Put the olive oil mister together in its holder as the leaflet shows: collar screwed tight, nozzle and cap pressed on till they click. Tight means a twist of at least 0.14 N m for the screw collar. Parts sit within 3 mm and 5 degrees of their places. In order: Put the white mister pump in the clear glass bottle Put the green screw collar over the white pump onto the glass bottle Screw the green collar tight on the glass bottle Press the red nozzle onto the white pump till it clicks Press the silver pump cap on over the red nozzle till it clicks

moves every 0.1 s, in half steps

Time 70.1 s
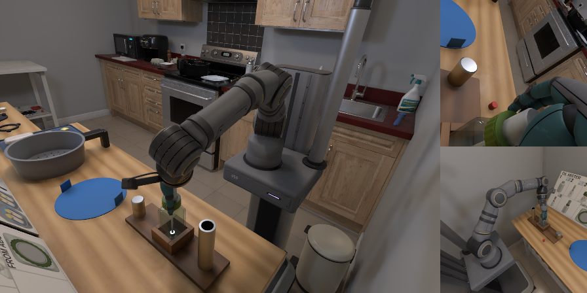C528 R480591352500600500482500598051t513508605i518571606m504571605e535530387

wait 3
R498498501500496500500
R498500501500476500500
R500500500500448500500
R500498500500418500500
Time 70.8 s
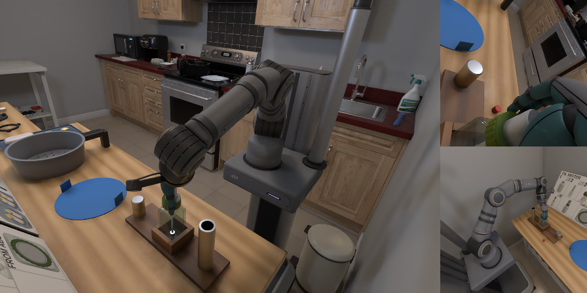C528 R480591352500600500473500596050t513508605i518571606m504571605e537527389

R502498499500396500500
R502498499500384500500
R502500499500378500500
R502498499500378500500
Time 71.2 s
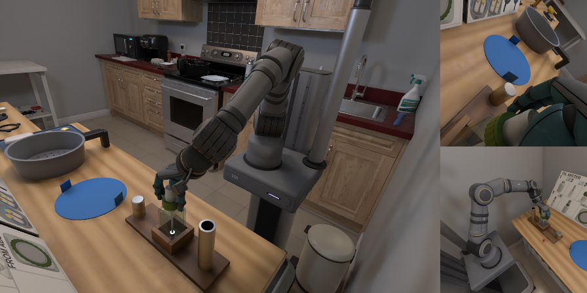C528 R481591351500600500415500553050t513508605i518571606m504571605e544515401

R502498501500380500500
R502498501499380498500
R501500502499382498500
R500500500498394499500
